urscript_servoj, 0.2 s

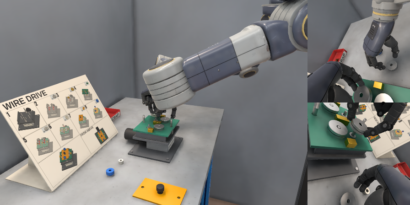R joints 62 48 -96 87 60 -48 -21, 492 -167 50, 0 0 -100, 71 70 0, 38, tips 15 20 124, 23 74 126, 6 74 125, -10 40 66, -21 39 60. L joints 23 67 -95 88 51 -51 27, 498 -39 137, 0 0 -100, -69 72 0, 31, tips 15 -23 124, 24 -69 125, 6 -69 125, -10 -42 56, -22 -42 51. Torso joints 680. Base. Camera 190 797 486, 34 -88 -33, -93 -35 0
servoj([1.0878, 0.8340, -1.6800, 1.5129, 1.0523, -0.8330, -0.3623]) # right
rq_move(153) # right
set_thumb([0.015, 0.020, 0.124]) # right
set_index([0.023, 0.074, 0.126]) # right
set_middle([0.006, 0.074, 0.125]) # right
set_ring([-0.010, 0.040, 0.066]) # right
set_little([-0.021, 0.039, 0.060]) # right
servoj([0.4012, 1.1642, -1.6506, 1.5353, 0.8824, -0.8894, 0.4707]) # left
rq_move(174) # left
set_thumb([0.015, -0.023, 0.124]) # left
set_index([0.024, -0.069, 0.125]) # left
set_middle([0.006, -0.069, 0.125]) # left
set_ring([-0.010, -0.042, 0.056]) # left
set_little([-0.022, -0.042, 0.051]) # left
set_torso([0.680])
set_base([0.000, 0.000, 0.0000])

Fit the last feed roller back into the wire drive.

servoj([1.0885, 0.8091, -1.6928, 1.4742, 1.0513, -0.8029, -0.3955]) # right
rq_move(134) # right
set_thumb([0.015, 0.016, 0.124]) # right
set_index([0.023, 0.078, 0.125]) # right
set_middle([0.006, 0.077, 0.125]) # right
set_little([-0.021, 0.039, 0.059]) # right
servoj([0.4039, 1.1591, -1.6529, 1.5330, 0.8791, -0.8851, 0.4684]) # left
rq_move(213) # left
set_thumb([0.017, -0.045, 0.118]) # left
set_index([0.022, -0.057, 0.122]) # left
set_middle([0.006, -0.058, 0.122]) # left
set_ring([-0.011, -0.042, 0.056]) # left
set_little([-0.021, -0.042, 0.051]) # left
